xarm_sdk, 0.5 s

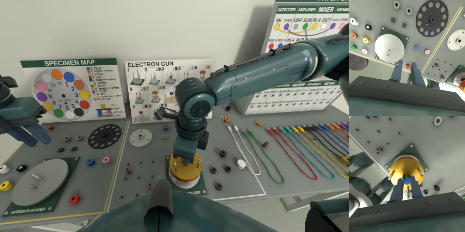R 297 -60 126, 0 0 -100, 92 -40 0, 20. L 344 342 190, 0 0 -100, 16 -99 0, 23. Base. Camera 112 -7 464, 73 -6 -68, -9 -100 0
right.set_servo_cartesian([297.1, -60.0, 125.8, 180.0, 0.2, 66.7])
right.set_gripper_position(153)
left.set_servo_cartesian([343.6, 341.8, 190.3, -179.8, 0.0, 9.1])
left.set_gripper_position(177)
base.move(0.0, 0.0, 0.0)

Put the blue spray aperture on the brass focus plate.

right.set_servo_cartesian([297.2, -60.0, 120.7, 180.0, 0.2, 66.6])
right.set_gripper_position(0)
left.set_servo_cartesian([343.7, 341.9, 190.2, -179.8, 0.0, 9.1])
